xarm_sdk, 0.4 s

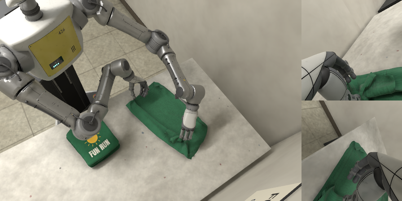R 432 167 72, 35 -41 -84, 33 89 -31, 36, tips 14 25 134, 25 76 135, 7 77 135, -11 77 132. L 762 129 78, 9 -19 -98, -43 88 -21, 36, tips 14 -25 134, 25 -76 135, 7 -77 135, -12 -78 132. Base. Camera 817 -301 1165, -25 39 -89, 81 58 3
right.set_servo_cartesian([431.9, 167.2, 71.5, -160.1, 26.5, 169.2])
right.set_gripper_position(295)
right.move_thumb(14.3, 24.6, 134.3)
right.move_index(25.0, 76.3, 135.3)
right.move_middle(6.6, 77.2, 135.1)
right.move_ring(-11.3, 77.0, 131.5)
left.set_servo_cartesian([762.2, 129.2, 77.6, -167.9, 0.2, -153.9])
left.set_gripper_position(294)
left.move_thumb(14.3, -24.7, 134.0)
left.move_index(25.0, -76.4, 135.2)
left.move_middle(6.7, -77.0, 135.4)
left.move_ring(-11.6, -77.6, 131.5)
base.move(0.0, 0.0, 0.0)

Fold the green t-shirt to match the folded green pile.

right.set_servo_cartesian([432.3, 168.2, 74.6, -160.2, 26.2, 168.8])
right.move_thumb(14.7, 24.2, 134.4)
right.move_index(25.0, 76.9, 135.3)
right.move_middle(6.6, 77.3, 135.1)
right.move_ring(-11.3, 77.5, 131.5)
left.set_servo_cartesian([762.2, 132.0, 82.2, -168.1, 0.0, -153.9])
left.set_gripper_position(296)
left.move_thumb(14.4, -25.2, 134.1)
left.move_index(24.9, -77.0, 135.2)
left.move_middle(6.7, -77.3, 135.3)
left.move_ring(-11.6, -77.7, 131.5)
